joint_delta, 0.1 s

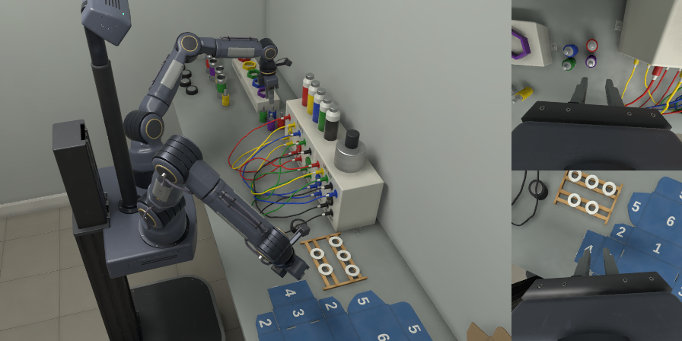R joints 54 13 7 105 18 42 -91, 391 -458 160, 41 22 -88, 47 -88 0, 23. L joints 33 47 35 58 -45 77 -1, 591 403 176, 6 -1 -100, -1 -100 1, 33. Torso joints 586. Base. Camera 19 -1293 1301, 22 73 -65, 96 -29 0

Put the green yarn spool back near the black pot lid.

R500499500500499501501500 L519543489411491534427503 B500500500
